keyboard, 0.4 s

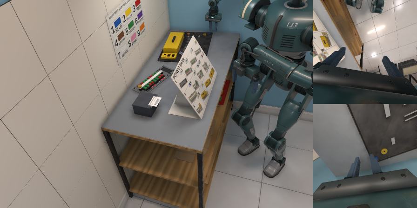R 308 971 1817, 0 100 1, -90 0 44, 30. L 315 821 964, 0 100 0, 55 0 -83, 110. Base. Camera 1044, -9 68 73, 99 13 0

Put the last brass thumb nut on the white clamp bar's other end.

R> a52 f6 w38 q14
